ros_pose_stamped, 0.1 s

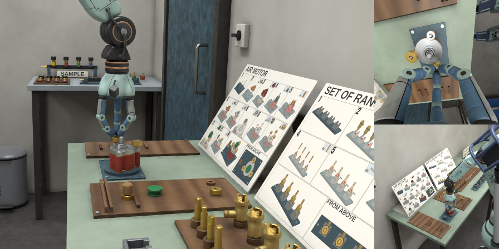R 352 64 95, 0 0 -100, -76 65 0, 8, tips 0 -12 147, 10 6 146, -10 6 147. Base. Camera 225 -1052 364, 27 94 -22, 96 -26 4
pose: {position: {x: 0.3520, y: 0.0636, z: 0.0946}, orientation: {x: 0.417, y: -0.909, z: 0.000, w: 0.001}}
gripper: {position: 0.0083}
thumb: {thumb_x: 0.0000, thumb_y: -0.0124, thumb_z: 0.1470}
index: {index_x: 0.0104, index_y: 0.0060, index_z: 0.1465}
middle: {middle_x: -0.0104, middle_y: 0.0061, middle_z: 0.1470}
base: {forward: 0.0000, left: 0.0000, turn_left: 0.000}

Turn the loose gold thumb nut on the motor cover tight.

pose: {position: {x: 0.3520, y: 0.0636, z: 0.0945}, orientation: {x: 0.625, y: -0.781, z: 0.000, w: 0.001}}
gripper: {position: 0.0085}
thumb: {thumb_x: 0.0000, thumb_y: -0.0122, thumb_z: 0.1470}
index: {index_x: 0.0102, index_y: 0.0057, index_z: 0.1467}
middle: {middle_x: -0.0108, middle_y: 0.0060, middle_z: 0.1475}
base: {forward: -0.0001, left: 0.0001, turn_left: 0.000}
